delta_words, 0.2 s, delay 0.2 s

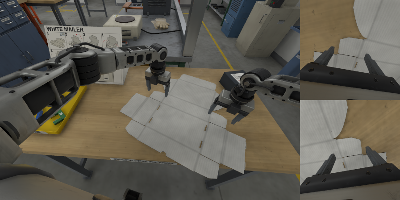R 317 456 306, -5 100 2, 87 5 -48, 90. L 40 455 462, 4 100 -3, 87 -5 -49, 90. Base. Head 16 49. Camera 1298, 0 75 66, 100 0 0

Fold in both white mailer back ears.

R left 2 down 26 away 3 tipaway 0 L right 3 down 26 near 1 tipaway 0 B500500500
